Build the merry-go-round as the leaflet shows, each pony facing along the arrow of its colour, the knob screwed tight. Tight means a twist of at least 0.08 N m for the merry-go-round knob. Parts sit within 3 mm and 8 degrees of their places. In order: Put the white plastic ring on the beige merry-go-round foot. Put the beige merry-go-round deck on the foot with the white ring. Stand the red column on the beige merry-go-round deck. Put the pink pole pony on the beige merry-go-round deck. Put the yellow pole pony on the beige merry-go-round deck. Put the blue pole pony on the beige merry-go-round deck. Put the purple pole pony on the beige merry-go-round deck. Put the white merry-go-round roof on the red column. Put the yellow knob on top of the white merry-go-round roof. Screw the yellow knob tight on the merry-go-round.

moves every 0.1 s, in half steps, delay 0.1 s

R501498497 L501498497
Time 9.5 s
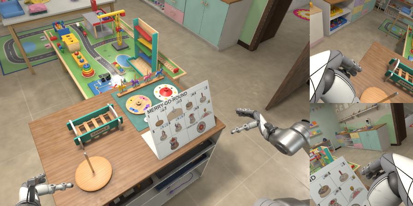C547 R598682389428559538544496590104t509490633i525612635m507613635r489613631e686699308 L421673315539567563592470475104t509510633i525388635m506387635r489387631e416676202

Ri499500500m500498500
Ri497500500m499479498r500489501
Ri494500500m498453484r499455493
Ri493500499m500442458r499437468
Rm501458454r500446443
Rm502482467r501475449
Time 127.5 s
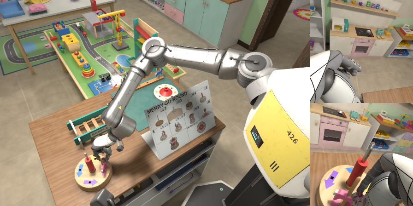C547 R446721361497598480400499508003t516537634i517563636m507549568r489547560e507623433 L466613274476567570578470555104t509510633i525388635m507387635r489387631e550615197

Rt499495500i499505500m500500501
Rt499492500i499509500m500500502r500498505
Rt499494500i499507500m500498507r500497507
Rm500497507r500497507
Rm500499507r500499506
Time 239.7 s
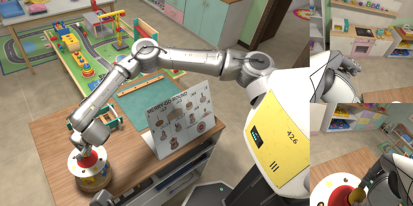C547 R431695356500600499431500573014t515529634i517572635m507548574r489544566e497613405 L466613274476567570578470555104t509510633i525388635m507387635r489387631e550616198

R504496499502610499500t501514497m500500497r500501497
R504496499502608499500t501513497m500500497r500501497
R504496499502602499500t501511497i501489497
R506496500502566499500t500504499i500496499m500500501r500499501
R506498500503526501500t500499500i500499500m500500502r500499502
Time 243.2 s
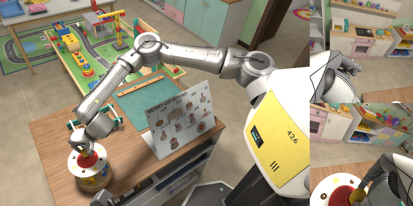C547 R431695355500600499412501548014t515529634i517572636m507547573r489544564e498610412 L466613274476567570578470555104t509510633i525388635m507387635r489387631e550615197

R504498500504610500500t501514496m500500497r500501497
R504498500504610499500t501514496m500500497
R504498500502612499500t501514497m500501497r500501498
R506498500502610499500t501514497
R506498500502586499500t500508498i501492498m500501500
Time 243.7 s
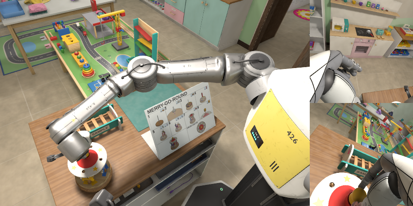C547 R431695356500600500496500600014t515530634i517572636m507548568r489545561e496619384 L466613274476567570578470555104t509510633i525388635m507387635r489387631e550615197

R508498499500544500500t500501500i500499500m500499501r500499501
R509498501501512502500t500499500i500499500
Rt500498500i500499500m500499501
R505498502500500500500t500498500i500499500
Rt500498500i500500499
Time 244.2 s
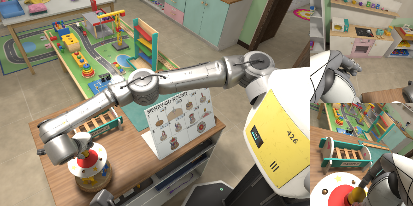C547 R431695355500600500515500599016t515528634i517575636m507547569r489544562e496621377 L466613274476567570578470555104t509510633i525388635m507387635r489387631e550615197

R504498500t499496500i500503500
Ri500504500
Ri501503500
Rm500500501
R503496503500480500500i500500499m500500505r500499505
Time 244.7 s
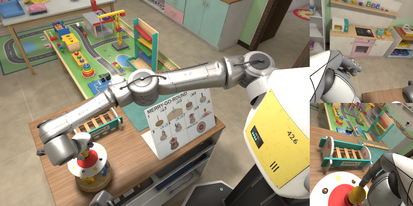C547 R432695355500600500515500599022t514524634i517579636m507547570r489544562e496621377 L466613273476567570578470555104t509510633i525388635m507387635r489387631e550615197

R501498504500436500500i499499500m500500507r500499506e493474559
R502498506500402500500i499499500m500500507r500499506
R506498504499392498500m500500505r500500505
R503496503499390498500
R503496501498390501500m500500502
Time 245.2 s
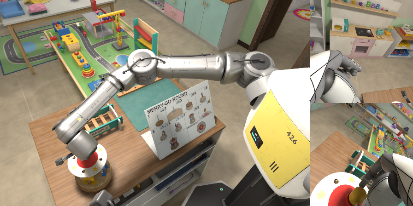C547 R431695355500600501437499578022t514524634i517578636m507546579r489543570e496610400 L466613274476567570578470555104t509510633i525388635m507387635r489387631e550615197

R503496501497390499500r500500501
R503498501499390498500
R501498502497392499500
R501498504496396500500
R501498504496410501500e519506550
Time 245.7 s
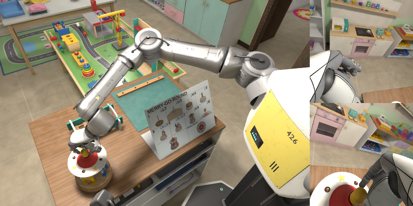C547 R432695355501600502401501487022t514524634i517578636m507546580r489543571e502606423 L466613274476567570578470555104t509510633i525388635m507387635r489387631e550615197

R499496503496450501500
R498494501496486501500
R500498500
hold
Rt501503500i500497500
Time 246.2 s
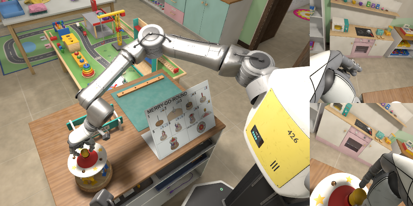C547 R431695355500600501406500465022t514524634i517578636m507546580r489543571e503606427 L466613274476567570578470555104t509510633i525388635m507387635r489387631e550615197

Rt501505500i500494500
hold
Rt501504500i500494500
Rt500499500i500497500
Rt500505499i500494499
Rt501511497i501490497m500500497r500501497
Rt501516496i502486496r500500497
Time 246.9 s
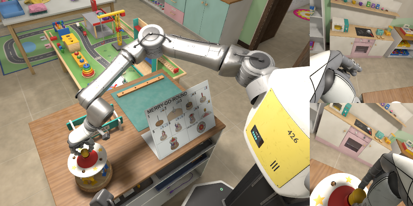C547 R431695355500600500406500466015t515528634i516572636m507546579r489543570e503606427 L466613274476567570578470555104t509510633i525388635m507387635r489387631e550615197

R504498500500512500500t501515496m500500496r500500497e498512494
R504498500500548500500t501515496i502486496m500500497r500500497e490518478
R503498501500584500500t501515497m500500497r500500497
R501498502500604500500t501514497m500500497r500500497
R503498501503610501500t501514497m500500497r500501497
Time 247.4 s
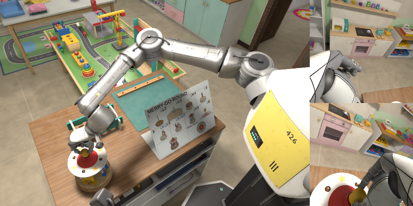C547 R431695355500600499402501518014t515529634i517572636m507547574r489544565e500608419 L466613274476567570578470555104t509510633i525388635m507387635r489387631e550615197

R503498501503612501500t501514497m500500497r500501497
R503498501503612501500t501514497m500500497r500501497
R505498502504612499500t501514496m500501497r500501498
R505498502502612499500t501515496r500501498e490532380
R504498500502610499500t501514496m500501498r500501499
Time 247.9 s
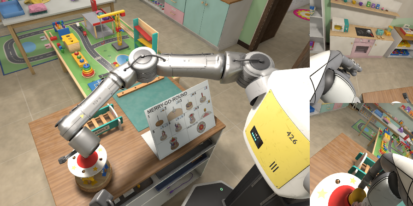C547 R431695356500600499466501594014t515529634i517572635m507547569r489545561e495614393 L466613274476567570578470555104t509510633i525388635m507387635r489387631e550615197

R506498500503602501500t501511497i501488497m500501499r500501499
R506498500502564499500t500504499i500495499r500500501
R507498502502524499500t500499500i501500500m500499501
R507498502i501500500m500499501
Rt500499500
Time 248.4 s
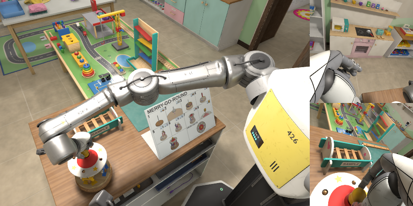C547 R431695356500600501515499599016t515528634i517574636m507547569r489546561e496620376 L466613274476567570578470555104t509510633i525388635m507387635r489387631e550615197

Rt500499500i500500499
Rt500497500i500502500
Rt499496500i499504500
hold
Rm500500502r500499501
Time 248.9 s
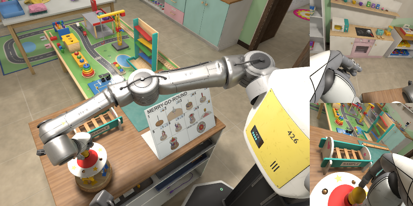C547 R431695355500600501515499599022t514524634i517578636m507547569r489546561e496620376 L466613273476567570578470555104t509510633i525388635m507387635r489387631e550615197

R505498502498496501500m500499506r500498505
R503498503498462501500m500500507r500499506
R502498506500420500500i500499500m500500507r500499506
R504496505500396500500m500500505r500499505
R506496504500392500500m500500504
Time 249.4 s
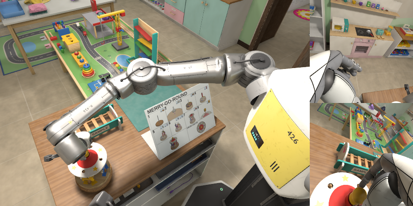C547 R431695355499600501465499594022t514524634i517578636m507547578r489543569e495613392 L466613273476567570578470555104t509510633i525388635m507387635r489387631e550615197

R503496503499392498500r500500502
R502498499499390498500
R502498499497390499500
R503498501497390499500
R501496504498396501500
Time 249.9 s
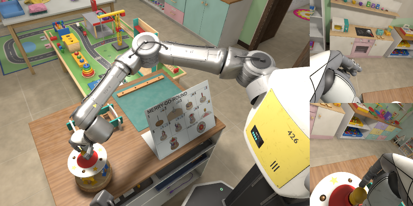C547 R432695355500600502400500508022t514524634i517577636m507547580r489543571e499606417 L466613274476567570578470555104t509510633i525388635m507387635r489387631e550615197

R501498504497404499500
R501498502496426500500t501503500i500496500
R497496503494462502500t501505500i500494500
Ri500494499
Rt501504500i500493499
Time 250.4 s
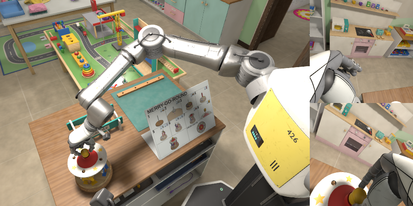C547 R431695355500600501406500465016t515527634i517573636m507547580r489543571e503607427 L466613274476567570578470555104t509510633i525388635m507387635r489387631e550615197

Rt500499500i500498499
Rt500505499i500493499m500500499r500500499
R503498501500500500500t501511497i502488497m500500497r500500497
Rt501515496i502485496m500500496
R504498500500520500500t501514497r500500497
R504498500500558500500t501514497i502485496m500500497r500500497e486508469
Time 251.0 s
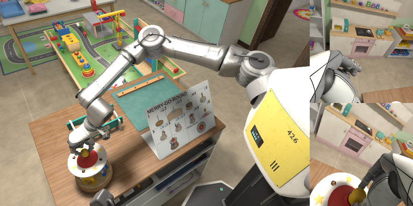C547 R431695355500600500404500471014t515529634i517572635m507547576r489543568e503607426 L466613274476567570578470555104t509510633i525388635m507387635r489387631e550615197

R502498499500590500500t501513497m500500497r500500497
R502498499500606500500t501513497m500500497r500501497
R504498499503610501500t501513497m500500497r500501497
R504498500503612501500t501513497m500500497r500501497
R504498500503612501500t501513497m500500497r500501497
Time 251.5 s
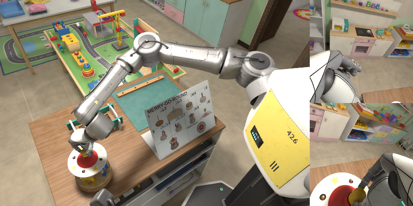C547 R431695356500600499414500551014t515529634i517572636m507547572r489544563e497610409 L466613274476567570578470555104t509510633i525388635m507387635r489387631e550615197

R504498500504612499500t501513497m500500497
R504498500502610499500t501514497m500501498r500501498
R504498500502610499500t501514496m500501498r500502499
R506498500502598499500t501510498i501490498m500501499r500501500
R506498500502558499500t500503499i500497499m500499500r500500501
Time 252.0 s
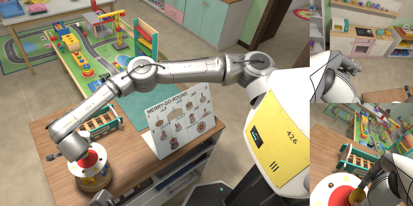C547 R431695356500600500499500600014t515529634i517571636m507548568r489547560e496620380 L466613274476567570578470555104t509510633i525388635m507387635r489387631e550615197

R506498500t500499500i501500500m500499501r500499501
R506498500501502502500i500500499
Rt500498500r500499500
R505498502i500500499
Rt499496500i500502500
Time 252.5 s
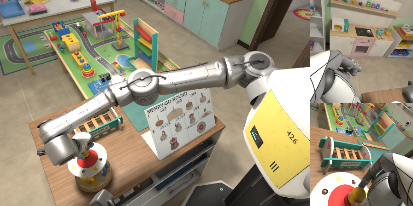C547 R431695355500600501515499599017t515528634i517574635m507547569r489545561e496620377 L466613274476567570578470555104t509510633i525388635m507387635r489387631e550615197

Ri500503500
R503498503500490500500i500503500
R501496504500452500500i500501500
R502496506500414500500m500500505r500499504
R504498505499396498500m500500507r500499506
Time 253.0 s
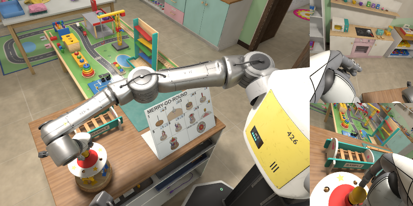C547 R431695355499600501481499598022t514524634i517577635m507547570r489545562e495616388 L466613273476567570578470555104t509510633i525388635m507387635r489387631e550615197

R505498502499392498500i499500500m499500507r500499506
R504498500497390499500m499500506r500499506
R503498501497390499500
R501496502498390501500r500500503
R501496502498392501500m500501502
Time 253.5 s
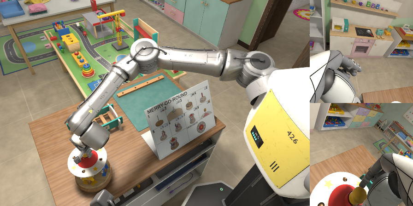C547 R432695355500600501410500543022t514524634i516578635m506546579r489543570e498607414 L466613274476567570578470555104t509510633i525388635m507387635r489387631e550615197

R503498503497400499500
R503500503497408499500e520500552 Le495504504
R501498502496432500500
R496494501496468501500
hold
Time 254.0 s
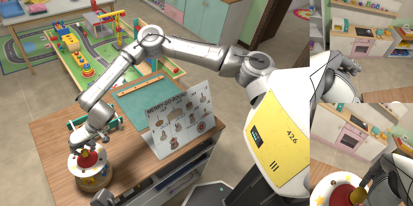C547 R432695355500600501406500466022t514524634i516578635m507547580r489544571e503606427 L466613274476567570578470555104t509510633i525388635m507387635r489387631e550615197

hold
hold
hold
hold
R503498503
hold
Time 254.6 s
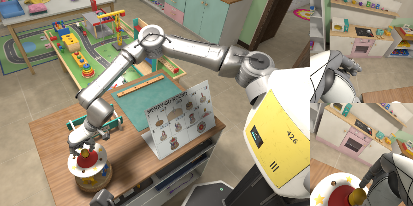C547 R431695355500600501406500465022t514524634i516578635m507547580r489544571e503607427 L466613274476567570578470555104t509510633i525388635m507387635r489387631e550615197

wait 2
Rt500503500i500497500
Rt501504500i500495500
Rt501504500
Rt501504500i500495500
Ri500495500
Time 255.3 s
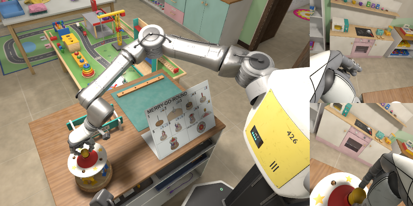C547 R432695356500600500406500465016t515528634i516574636m507547580r489544571e503607427 L466613274476567570578470555104t509510633i525388635m507387635r489387631e550615197

Ri500497499
Rt500507498i501492498m500500498r500500498
Rt501513497i502487496m500500496r500500497
R504500500500522500500t501513496i502487496r500500497e493512488
R504500500500560500500t501514497i502486497m500500497r500500497
R504498500500588500500t501513497m500500497r500500497
R503498501501602502500t500512497i501485496m500500497r500500497
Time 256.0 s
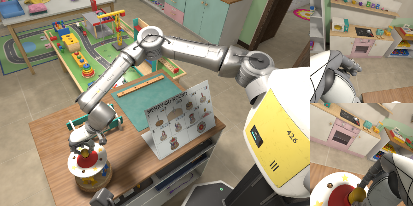C547 R432695356500600499400500503014t515530634i517573636m507548575r489544567e501607422 L466613274476567570578470555104t509510633i525388635m507387635r489387631e550615197

R503498501503610501500t500512497m500500497r500501497
R503498501503612501500t501512497m500500497r500501497
R503498501502612499500t501513497m500500497r500501497
R505498502502612499500t501513497m500500497r500501497
R505498502502612499500t501514497m500500497
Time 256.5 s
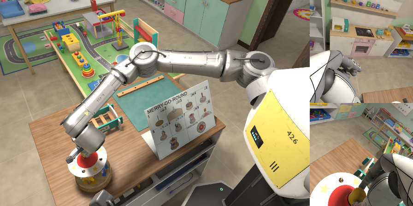C547 R431695356500600499451501587014t515529634i516572635m507548570r489545562e496613398 L466613274476567570578470555104t509510633i525388635m507387635r489387631e550615197

R504498500502608499500t501514497i502487497m500501498r500501498
R504498500502596499500t501510498i502491498r500501499
R507498502503558501500t500503499i500497499m500500501r500500501
R507498502503520501500t500499500i500500499
Rt500499500r500499501
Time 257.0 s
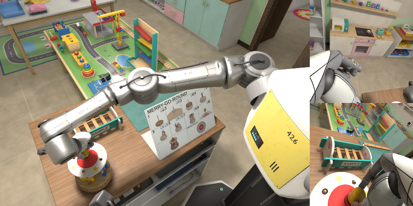C547 R432695355500600500516500599016t515529634i516574635m507548569r489546561e496620377 L466613273476567570578470555104t509510633i525388635m507387635r489387631e550615197

Rt500498500i500499500
R503498503i500500501
Rt499496500i500503501
Ri500503500
Rt500498500
